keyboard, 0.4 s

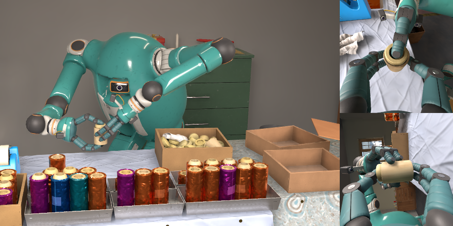R -238 554 1811, 98 9 -18, -9 100 1, 67, tips 0 -44 146, 12 39 146, -12 41 147. L -227 549 1809, -75 66 0, 0 0 100, 39, tips 0 28 145, 12 -27 146, -12 -28 146. Camera 644, 1 25 97, 100 -2 0

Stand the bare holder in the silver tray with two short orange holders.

R> f3 x5 thumb 0 -1 0 index 0 3 0 middle 0 -5 0 L> x15
